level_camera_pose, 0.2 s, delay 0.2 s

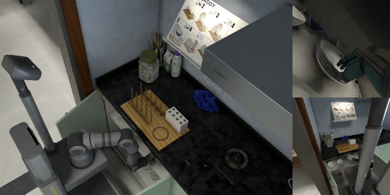R 58 1825 977, 36 89 27, 72 -45 53, 18, tips 13 24 105, 18 54 105, 3 54 105. Base. Camera 2323, 0 77 64, 100 0 0
R514956494536589527572455553018t500500500i500500500m500500500 B500500500

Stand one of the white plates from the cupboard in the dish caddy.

R515957495536589527572455553011t500505500i500496500m500497500
